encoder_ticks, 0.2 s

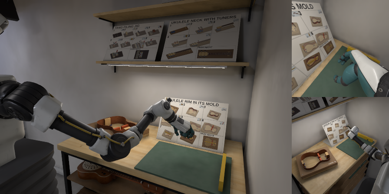R joints 32 39 73 2 -77 85, 539 -622 1007, 42 1 -91, 1 -100 0, 44, tips 15 17 124, 24 76 126, 6 76 125, -10 40 66, -22 39 59. Torso joints 394. Base. Camera -377 -691 1414, 93 29 -21, 30 -95 0
2413,2493,2875,2073,1168,3017,44,15,17,124,24,76,126,6,76,125,-10,40,66,-22,39,59,394,0,0,2048

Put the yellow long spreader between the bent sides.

2413,2495,2871,2077,1172,3016,44,15,17,124,24,76,126,6,76,125,-10,40,66,-21,39,60,394,-1,-7,2042
